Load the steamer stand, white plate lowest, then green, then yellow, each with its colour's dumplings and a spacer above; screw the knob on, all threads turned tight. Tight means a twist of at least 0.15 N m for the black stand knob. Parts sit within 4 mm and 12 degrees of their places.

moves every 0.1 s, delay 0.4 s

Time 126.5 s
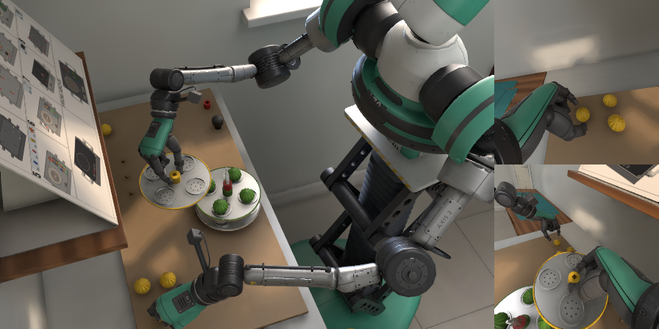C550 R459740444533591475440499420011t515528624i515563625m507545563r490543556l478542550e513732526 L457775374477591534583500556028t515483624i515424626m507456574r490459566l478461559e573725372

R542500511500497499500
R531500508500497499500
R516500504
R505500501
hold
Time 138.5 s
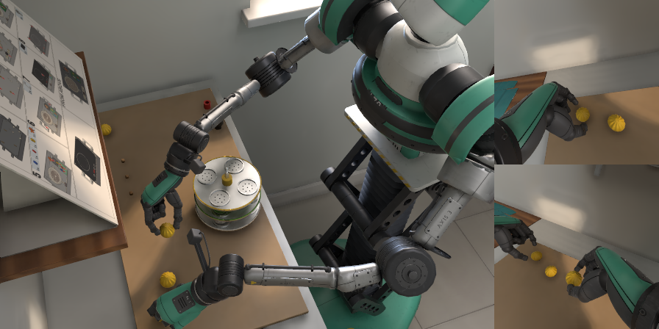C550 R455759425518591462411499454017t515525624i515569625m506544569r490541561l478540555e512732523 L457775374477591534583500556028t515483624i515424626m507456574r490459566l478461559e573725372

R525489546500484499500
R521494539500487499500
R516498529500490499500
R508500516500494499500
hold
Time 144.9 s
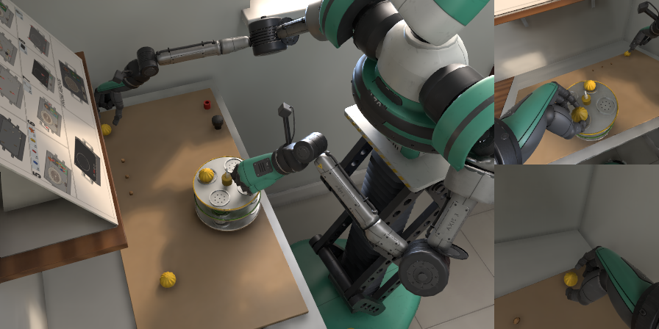C550 R397772519481590462410499544028t515517624i515576625m506544574r490540566l479539559e512722544 L499752445487591539594500533017t514476624i515432625m507456568r490459561l479460555e587738379

R494510500 L500510501
R488520500 L500520502t500497500i500503500
R490524499 L500516501t500499500i500501500
R495520499 L500506500t500501500i500499500
R498512500 Lt500501500i500499500
Lt500502500i500498500
Lt500503500i500497500
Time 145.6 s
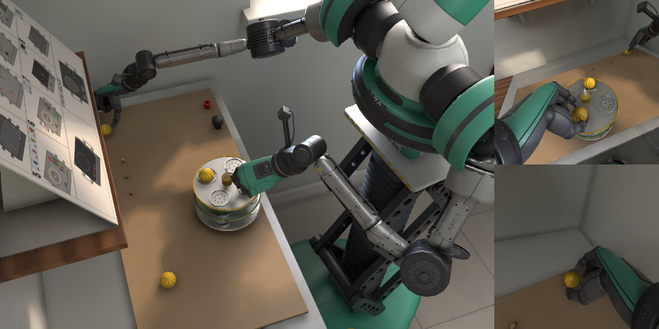C550 R394779519481590462410500544028t515517624i515576625m506544574r490540566l479539559e508722539 L499757446487591539595500533017t514476624i515432626m507456568r490459561l479460555e589739379

Rt500503500i500497500 Lt500506500i500493500m500500501r500500501l500500501
R500500500t500505500i500495500 Lt501504500m500500503r500500502l500500502
Rt500505500i500495500 Lm500500504r500501503
R500500500t500505500i500495500 Lm500500504r500501503l500500502
Rt500504500i500495500 Lr500501503
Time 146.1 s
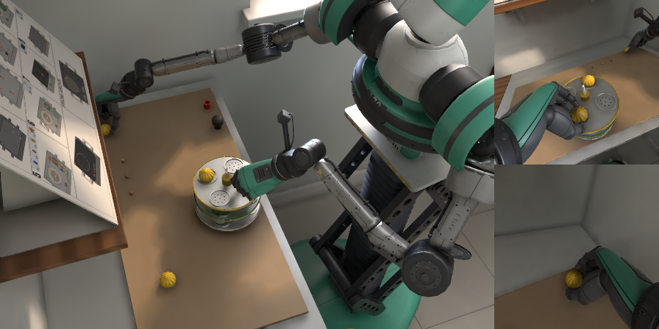C550 R393782519480590462410499545027t515518624i515576625m506544574r490540566l479539559e508722536 L499757446487591539594500533024t514480624i515427626m507456569r490459561l478460555e589739379

Rt500501500i500498500 Ll500500502
Rt500504499i500495499m500500499r500501499l500500499 Ll501500501
Rm500500497r500500497l500500498 Ll501500501
Rt501506499i501494499l500500497 Lm500500501
Rm500500497r500500497
Rm500500497l500501498
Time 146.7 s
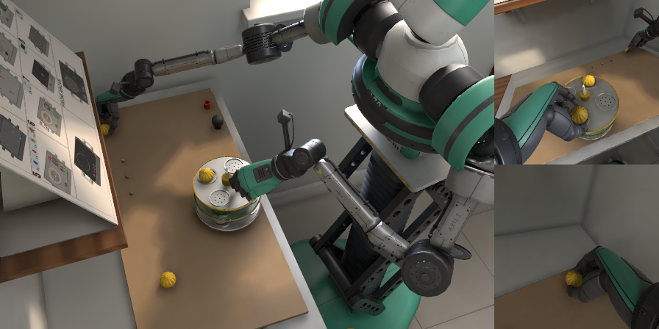C550 R393782519480590462410499545019t515523624i515570626m506544573r490540565l479539558e508722536 L499757446487591539594500533028t515483624i515424626m507456574r490460566l479461559e589739379

Rt500505499i500495499r499501498
hold
R500498500 L500498499
R502487499500498500500 L503490492
R505476497500496500500 L505482483500499500500
R517474491500492500500 L507484471500497500500
R530480484500487500500e520499533 L506493463500496500500e517490478
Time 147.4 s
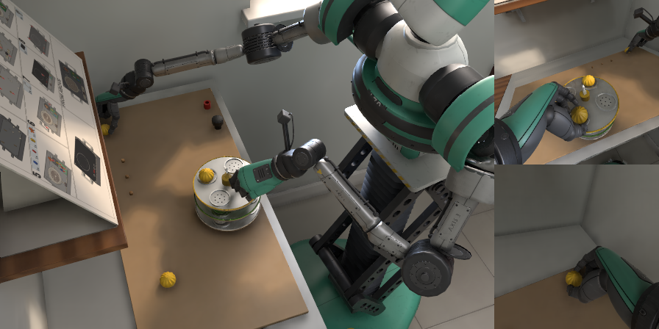C550 R393782519481590462410500545018t515524624i515569625m507544568r490541561l478540556e508722536 L499757446487591539594500533028t515483624i515424626m507456574r490460566l479461559e589739379

R541484478500484500500 L497503461500496500500e515490480
R546486474499482500500 L484510462500495500500e507492487
R548487473499481499500 L470516465500494500500
R548487473500480499500 L461519468500494500500
R548487473500480499500 L458521470500495500500
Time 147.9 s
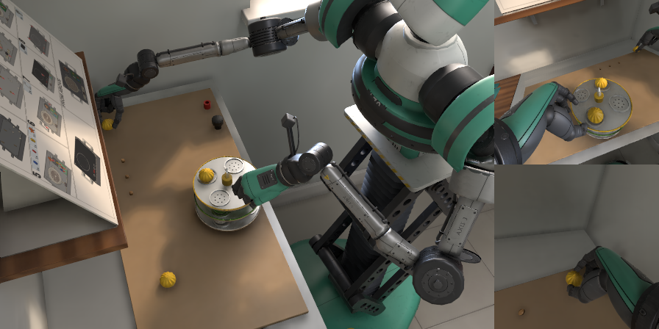C550 R404771513487591460404499528017t515524624i515569625m507544568r490541561l478540555e516722550 L500752431484591539593500537028t515483624i515424626m507456574r490460566l479461559e595735371

R548486473499480500500 L458521469500495500500
R548485473499481500500 L458521469500494501500
R549486472500481499500 L458521470500494501500
R548486472500481499500 L459521470499494501500e473493509
R548486473499481499500 L460520471499494500500
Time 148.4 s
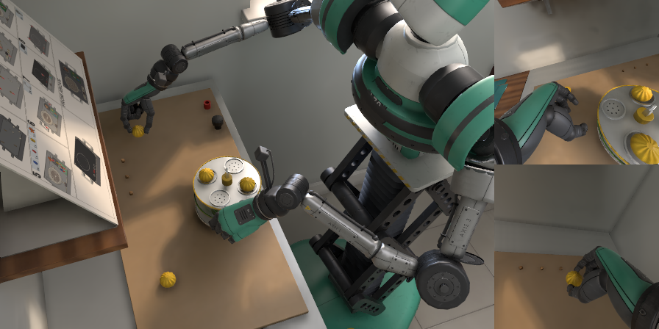C550 R427765499500591458400499498017t515524624i515569625m507544568r490541561l478540555e526716565 L483761415482591538589499545028t515483624i515423626m507456574r490460566l479461559e589733371

R548486473499480499500 L466516476500495500500
R548486472499480500500 L475512483500496501500
R548485472500481500500 L487506491
R548485472500481500500 L496502497
R548487472500481499500
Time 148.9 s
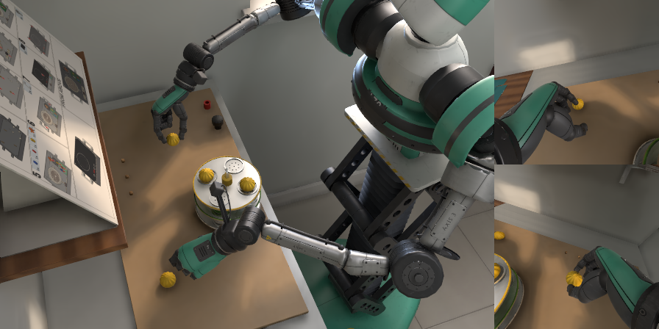C550 R456757483516591461408499461017t515524624i515569625m507544568r490541561l478540555e530707572 L460773398478591536584499554028t515483624i515423626m507456574r490460566l479461559e575730376

R546489472499482499500
R538493475499485499500 L500500501
R527497481500488500500
R514499489500493500500
R505499496
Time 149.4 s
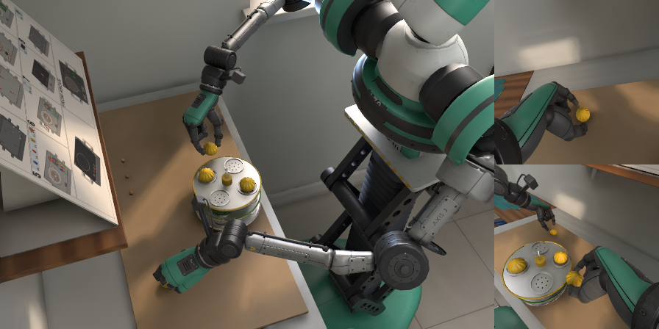C550 R482751468528591469426500433017t515524624i515569625m507544568r490541561l478540555e529704573 L457775395477591535583500556028t515483624i515423626m507456574r490460566l479461559e573729378

hold
hold
hold
hold
hold
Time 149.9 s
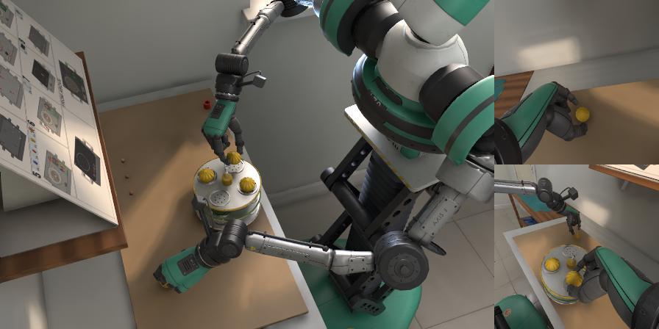C550 R489750463531591472434500425017t515524624i515569625m507544568r490541561l478540555e527707571 L457775396477591535583500556028t515483624i515423626m507456574r490460566l479461559e573729378

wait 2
R499510501 L494510499
R499520501t500503500i500497500 L488520499
R499516501t500501500i500499500 L489524499
R499506500t500499500i500501500 L494520499
Rt500499500i500501500 L499512499
Rt500498500i500502500
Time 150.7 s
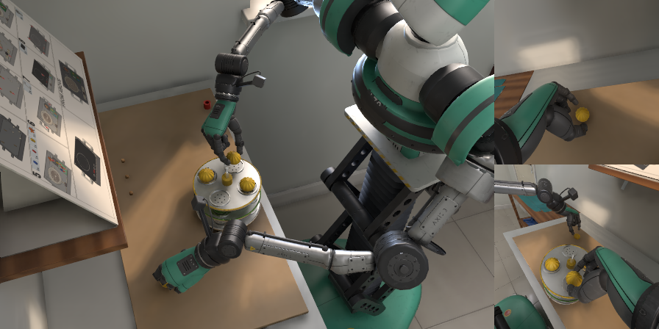C550 R489754463531591472434500425017t515524624i515569625m507544568r490541561l478540555e528709571 L455779395477591535583500556028t515483624i515423626m507456574r490460566l479461559e570729380

Rt500497500i500503500
Rt500495500i500506500m500500501r500500501l500500501 Lt500497500i500504499
Rm500500503r500500502l500500502 Lt500495500i500506499
Rm500500504l501499503 L499501500i500505500
Rm500500504r500500502 Lt500496500i500504500
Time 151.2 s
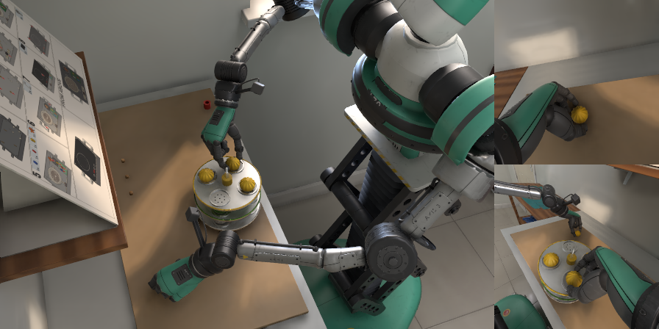C550 R489756463531591472434500425021t514522624i515571626m507544568r490541561l478540555e528709570 L453785395477591535583500556028t515483624i515423626m507456574r490460566l479461559e569729383

Rr500500502l501499502 Lt500501500i500504500
Rr500500502 Lt501500500i500501500
Rm500500501r500500502l500500501 Lt500496499i500504499m500500498r500500499l500500499
Li500503499m500500497r500500497l500500498
Lt500495499m500500497l500500497
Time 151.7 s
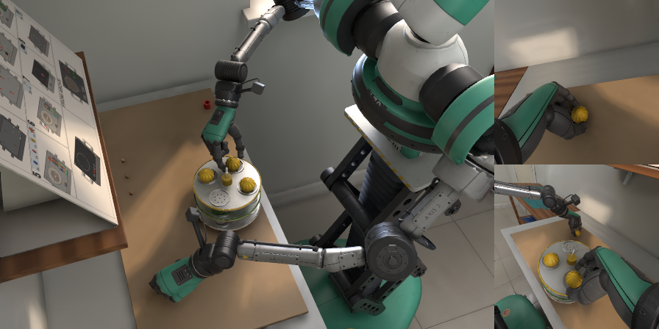C550 R489756463531591472434500425027t514518624i515576626m507544573r490541564l479539558e528709570 L453785395477591535583500556021t515479624i515429625m507456574r490460566l479461559e569729383

Li500503500m500500497r500500497
Lm500500497r500499498l500500498
Lt500497500r500499498
Lt500496500i501505499
R499498501
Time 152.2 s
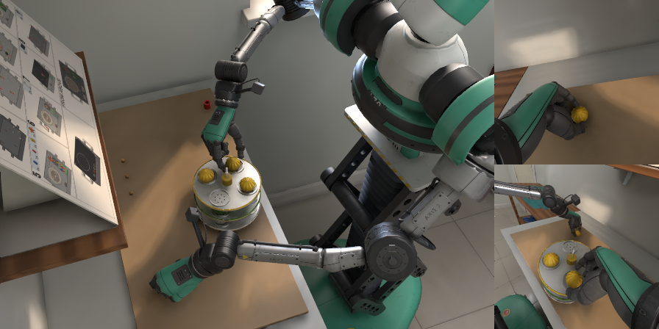C550 R489756463531591472434500425027t514518624i515576626m507544574r490540566l479539560e528709570 L453785395477591535583500556020t515478624i515430625m507456571r490460563l479460556e569729383

R495490506500503500500
R490483513500506500500 L500498500
R488485522500509500500 L501487501500501500500
R488492528500512500500t500503500i500496500e518483516 L503475504
R489500534499515500500t500505500i500494500 L510470512500503500500
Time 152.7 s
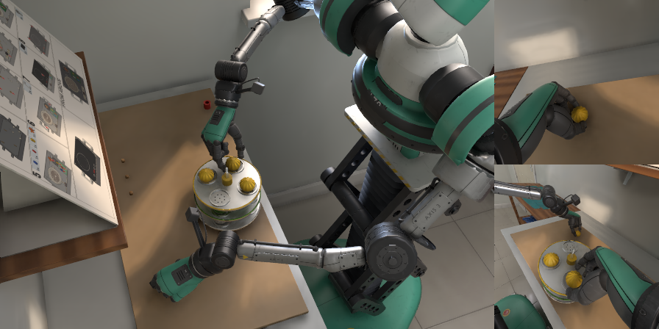C550 R488754464531591472433500426027t514518624i515576626m507544574r490540566l479539560e528708571 L453785395477591535583500556019t515477624i515431625m507456569r490459561l478460555e569729383

R490506539500518500500i500494500 L517470521500505500500e512502487
R492511542500519500500t501503499i501496499 L523471528500506500500e514502488
R494513542500519500500t501505499i501494499m500500498r500500498l500500498 L527472532500506499500e514503491
R495514542501519500500t501500500i500498500m499500500r500499500l501500500 L527471534500506499500e512503493
R495515542501519500500t500502500i500497500m500500499r500500499l500500499 L527472534500507499500
